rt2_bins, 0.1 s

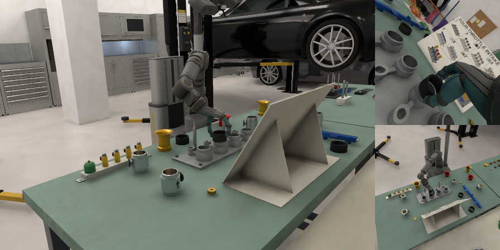R 439 -279 81, 16 7 -98, 92 34 18, 48, tips 13 8 104, 18 68 106, 3 68 105. Base. Camera 1095 -1092 419, -68 67 -28, 71 70 -4

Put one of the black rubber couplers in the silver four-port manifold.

0 128 128 128 128 128 128 100 128 127 128 128 129 128 128 129 128 128 128 128
